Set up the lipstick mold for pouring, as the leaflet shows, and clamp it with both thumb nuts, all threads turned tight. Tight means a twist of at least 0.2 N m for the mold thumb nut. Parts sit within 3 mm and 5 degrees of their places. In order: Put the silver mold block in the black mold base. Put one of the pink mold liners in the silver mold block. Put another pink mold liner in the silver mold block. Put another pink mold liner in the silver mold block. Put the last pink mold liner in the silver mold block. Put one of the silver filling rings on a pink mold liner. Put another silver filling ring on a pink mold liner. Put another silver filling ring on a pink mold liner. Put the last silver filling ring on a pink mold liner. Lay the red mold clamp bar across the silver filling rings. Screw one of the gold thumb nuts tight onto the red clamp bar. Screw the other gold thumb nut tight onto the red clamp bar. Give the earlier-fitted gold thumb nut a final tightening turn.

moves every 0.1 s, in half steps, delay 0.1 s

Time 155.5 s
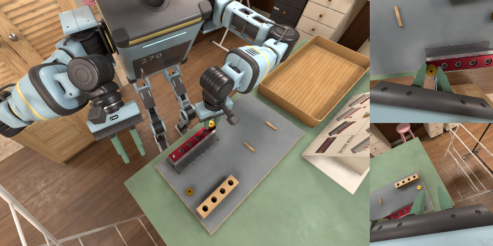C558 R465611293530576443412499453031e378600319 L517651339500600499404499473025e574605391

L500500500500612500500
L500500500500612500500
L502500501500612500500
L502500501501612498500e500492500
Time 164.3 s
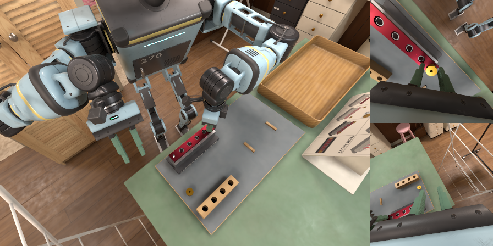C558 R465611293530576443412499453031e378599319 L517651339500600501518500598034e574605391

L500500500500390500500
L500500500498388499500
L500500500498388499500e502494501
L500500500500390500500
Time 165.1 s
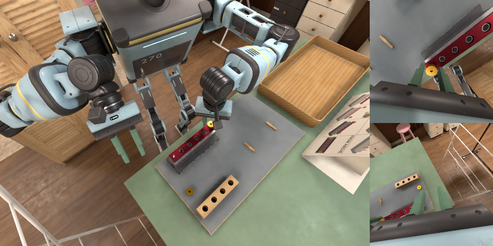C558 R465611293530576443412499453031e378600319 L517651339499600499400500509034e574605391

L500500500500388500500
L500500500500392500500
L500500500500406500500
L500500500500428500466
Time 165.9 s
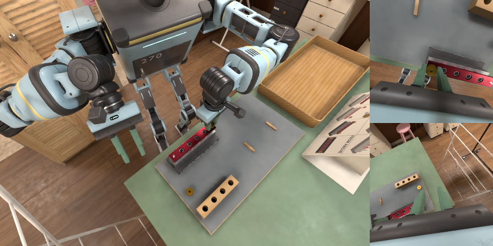C558 R465611293530576443412499453031e378600319 L517651339500600499423499436026e574605391

L500500500500612500500
L500500500500612500500
L500500500500612500500
L500500500500612500500
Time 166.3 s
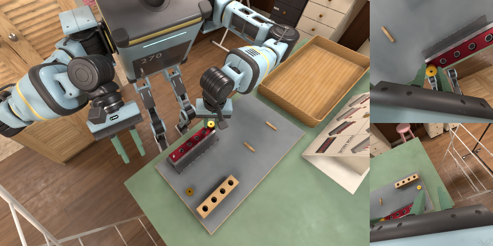C558 R465611293530576443412499453031e378599319 L517651339499600499401499514025e574605391

L500500500500610500500
L502500501500612500500
L502500501500612500500
L502500501500612500500
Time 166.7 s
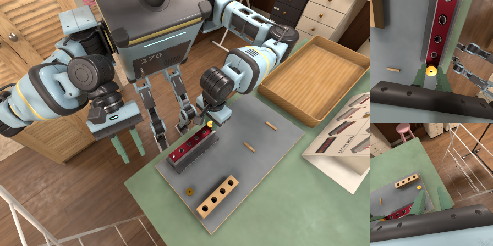C558 R465611293530576443412499453031e378599319 L517651339499600500443500582025e574606391

L502500501500612500500
L502500501500612500500
L502500501500612500500e500492500
L503500499500610500500
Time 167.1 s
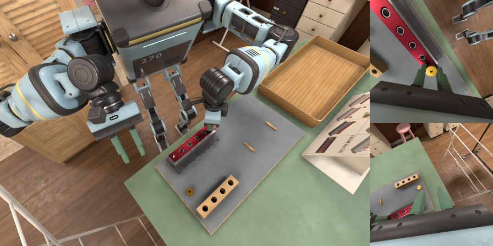C558 R465611293530576443412499453031e378599319 L517651339499600500523500597025e574606391

L503500499500612500500
L503500499500610500500
L503500499500612500500
L503500499500612500500
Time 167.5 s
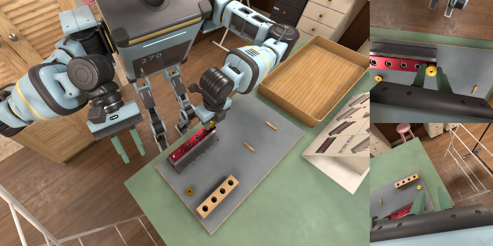C558 R465611293530576443412499453031e378599319 L517651339500600500587500549025e574605391

L501500498500612500500
L501500498500608500500
L501500498500596500500
L501500498500576500500
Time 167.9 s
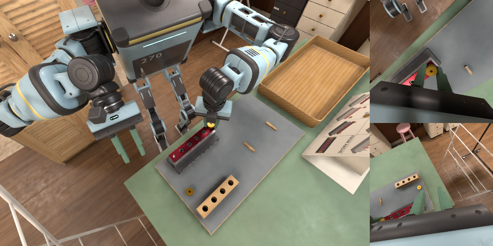C558 R465611293530576443412499453031e378599319 L517651339500600500593500462025e574605391

L501500498500544500500
hold
hold
hold
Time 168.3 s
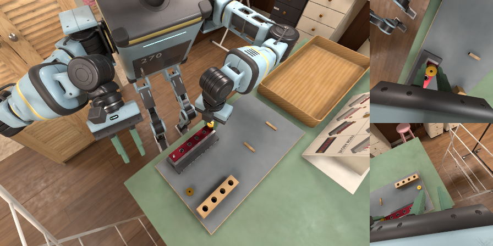C558 R465611293530576443412499453031e378599319 L517651339500600500583500445025e574605391

hold
L501500498500474500510
L501500498500446500508
L501500498500420500500
L500500500500400500500e500494500
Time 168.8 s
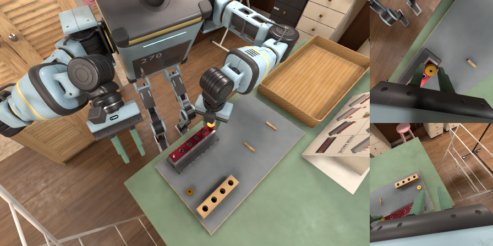C558 R465611293530576443412499453031e378599319 L517651339500600500595500468033e574605391

L499500502500390500500
L500500500500388500500
L498500499500388500500
L498500499500388500500
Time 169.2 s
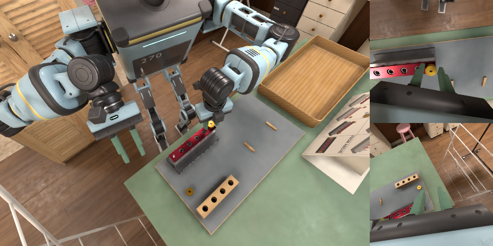C558 R465611293530576443412499453031e378599319 L517651339500600501588500548033e574605391

L500500500500390500500
L500500500500390500500
L500500500500388500500
L500500500500388500500
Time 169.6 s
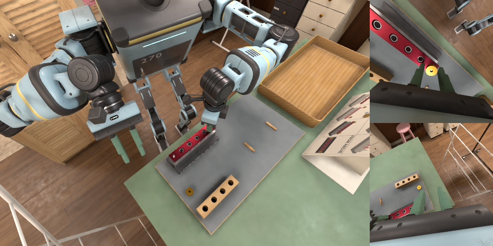C558 R465611293530576443412499453031e378599319 L517651339499600500524500597033e574605391

L500500500500390500500e502494501
L500500500500388500500
L500500500498388499500
L500500500500388500500
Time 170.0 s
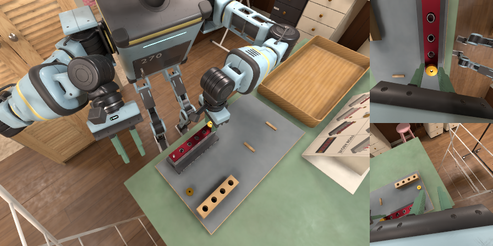C558 R465611293530576443412499453031e378600319 L517651339499600500444500583033e574605391

L500500500500390500500
L500500500500390500500
L500500500500390500500
L500500500500392500500
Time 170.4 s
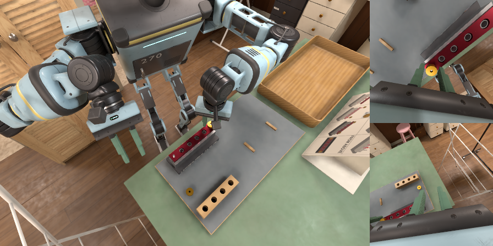C558 R465611293530576443412499453031e378600319 L517651339499600499401499514033e574605391

L500500500500410500500
L500500500500440500466
L500500500500500500500
L500500500500556500500
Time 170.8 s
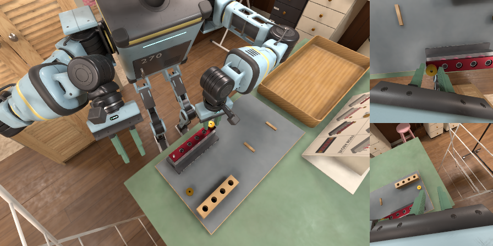C558 R465611293530576443412499453031e378600319 L517651339499600499408499461026e574606391

L500500500500590500500
L500500500501606498500e500492500
L500500500501610498500
L500500500500612500500
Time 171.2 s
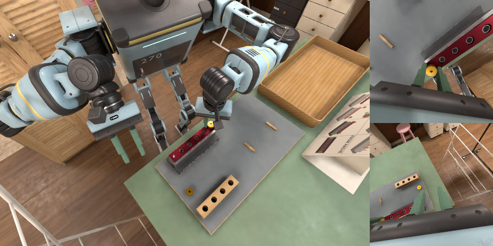C558 R465611293530576443412499453031e378600319 L517651339499600499404500528025e574605391

L500500500500612500500
L502500501500612500500
L502500501500612500500
L502500501500612500500
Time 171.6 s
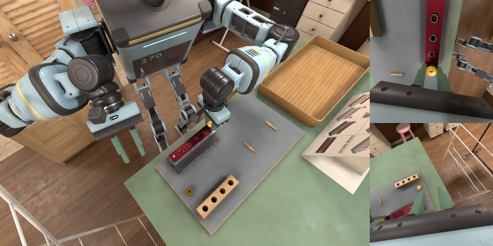C558 R465611293530576443412499453031e378600319 L517651339499600500456500590025e574605391

L502500501500612500500
L502500501500610500500
L502500501500610500500
L503500499500610500500
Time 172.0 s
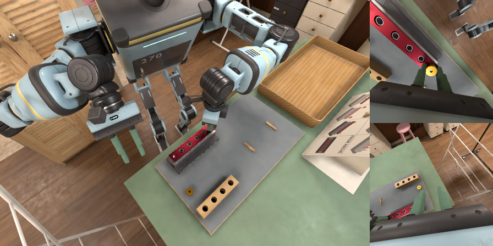C558 R465611293530576443412499453031e378600319 L517651339499600500537500593025e574606391

L503500499500612500500
L503500499500612500500
L503500499500612500500e500492500
L501500498500610500500
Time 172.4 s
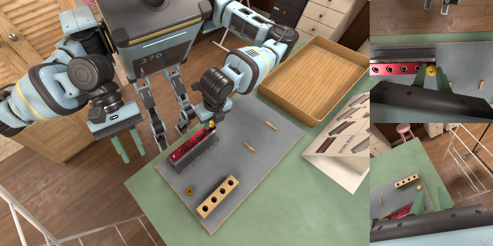C558 R465611293530576443412499453031e378599319 L517651339500600500594500535025e574606391

L501500498500600500500
L501500498500584500500
L501500498500550500500
L501500498500518500500
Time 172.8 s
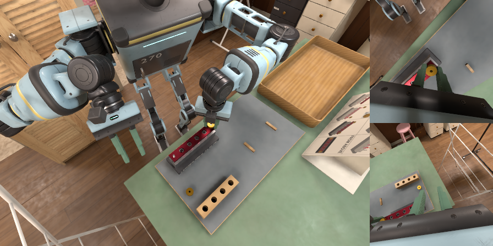C558 R465611293530576443412499453031e378599319 L517651339500600500595500468025e574605391

hold
hold
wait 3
L501500498498498499513
hold
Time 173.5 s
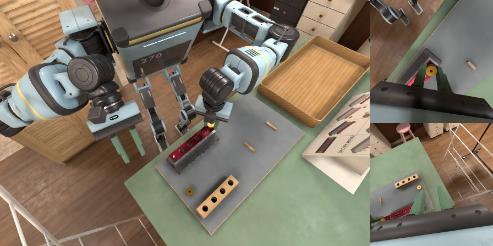C558 R465611293530576443412499453031e378599319 L517651339500600500594500465025e574605391

L500500500500500500500
hold
R502502501500500500513 L500496500
R507512498503494503500 L500482500
R514524497505488508500 L504464501
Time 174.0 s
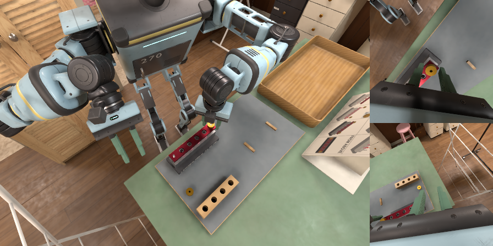C558 R465611293530576443412499453035e378599319 L517651339500600500594500465038e574605391

R525540495508482512500 L523446508493500495500
R534552494512476515500 L547438517486500493500
R540556491513472518500 L572450525481498489500
R538558490512472519500 L587468530477498487500
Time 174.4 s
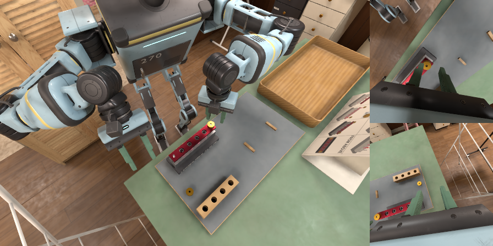C558 R470620291530582452419496442044e382602318 L522640341503600494594495465038e578599394

R537560492514470520500 L592472534475500487500
R537558492513472518500 L592472534474500484500
R535558492513472518500 L592472534474500484500
R535558492512472519500 L592472534473500486500
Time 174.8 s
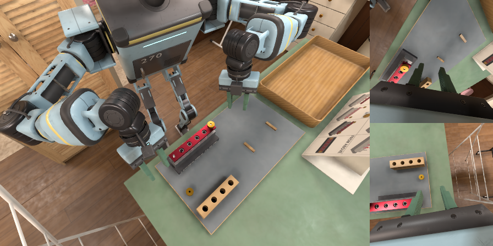C558 R478632289527590467434492425044e391606315 L541634348513596476593479468038e591596411

R535558492512472519500 L593472532475500487500e544496601
R536556490513472518500 L592472534476500485500e536496605
R534556489513472518500 L581474530477500487500
R535556492513472518500 L566480524481500489500
